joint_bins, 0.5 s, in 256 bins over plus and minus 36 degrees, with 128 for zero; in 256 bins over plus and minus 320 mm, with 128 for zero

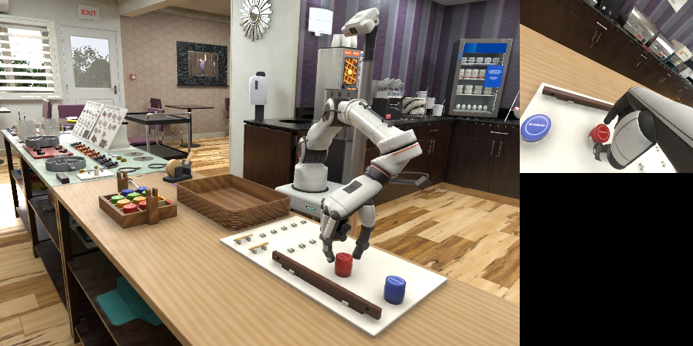R joints -54 51 51 -65 91 64, 606 527 845, -1 -1 -100, 88 -48 0, 29, tips 21 31 176, 22 102 178, 9 62 105, -14 57 94, -30 55 84. Torso joints 374. Base. Camera 1314 938 1248, -68 -69 -25, -72 70 3

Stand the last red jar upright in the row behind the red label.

128 129 127 128 128 128 47 128 129 128 128 127 128 128 128 128 128 128 128 128 128 128 128 128 128 128
